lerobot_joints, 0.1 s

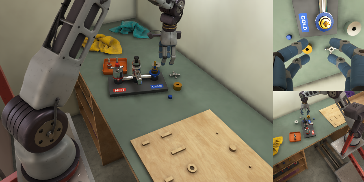R joints -23 37 86 2 56 -47, 865 259 144, 1 4 -100, 36 93 4, 40, tips 18 -27 147, 18 29 147, -18 27 146, -18 -27 147. Torso joints 393. Base. Camera 348 -484 690, 34 69 -64, 90 -44 -1
{"j1.pos": -23.5, "j2.pos": 37.3, "j3.pos": 85.6, "j4.pos": 2.2, "j5.pos": 55.8, "j6.pos": -46.5, "grip.pos": 32, "thumb_x.pos": 18.4, "thumb_y.pos": -26.7, "thumb_z.pos": 146.7, "index_x.pos": 18.4, "index_y.pos": 29.0, "index_z.pos": 146.5, "middle_x.pos": -18.4, "middle_y.pos": 26.9, "middle_z.pos": 146.2, "ring_x.pos": -18.4, "ring_y.pos": -26.8, "ring_z.pos": 146.5, "t1.pos": 392.6, "forward.pos": 0.0, "left.pos": 0.0, "turn_left.pos": 0.0}

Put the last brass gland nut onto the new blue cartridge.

{"j1.pos": -20.7, "j2.pos": 40.9, "j3.pos": 84.9, "j4.pos": 1.2, "j5.pos": 53.6, "j6.pos": -48.8, "grip.pos": 30, "thumb_x.pos": 18.3, "thumb_y.pos": -26.9, "thumb_z.pos": 146.7, "index_x.pos": 18.4, "index_y.pos": 27.4, "index_z.pos": 146.5, "middle_x.pos": -18.4, "middle_y.pos": 27.1, "middle_z.pos": 146.2, "ring_x.pos": -18.4, "ring_y.pos": -27.3, "ring_z.pos": 146.5, "t1.pos": 392.5, "forward.pos": 0.1, "left.pos": 0.0, "turn_left.pos": 0.0}
